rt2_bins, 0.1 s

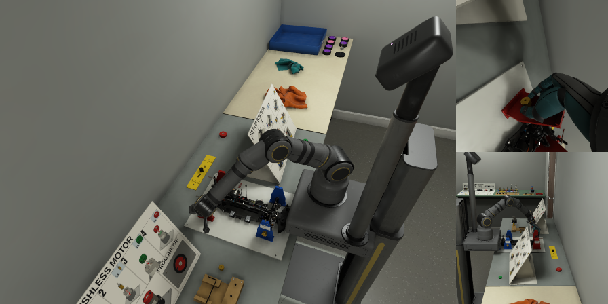R 504 218 50, -17 -48 -86, 98 -1 -19, 10, tips 12 24 104, 13 57 105, 6 36 59. Base. Camera 74 822 1066, 32 -66 -68, -92 -39 -6

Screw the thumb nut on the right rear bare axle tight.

0 128 128 128 129 148 128 236 128 127 128 128 127 128 128 128 128 128 128 128
